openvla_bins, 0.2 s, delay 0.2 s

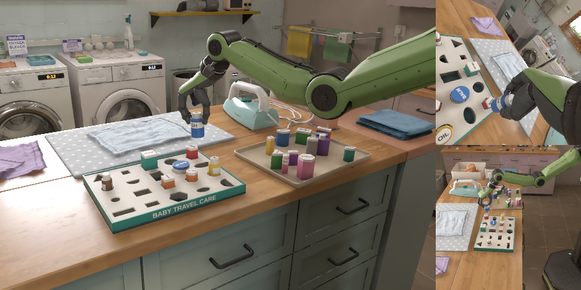R -56 -71 1016, 12 88 46, -85 -15 50, 30, tips 15 24 124, 24 69 126, 6 69 125, -10 42 56. Base. Camera 467, 2 -92 -39

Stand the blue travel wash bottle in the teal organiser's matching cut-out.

112 150 128 133 116 125 42 128 128 128 128 128 128 128 128 128 128 128 128 128 128 128
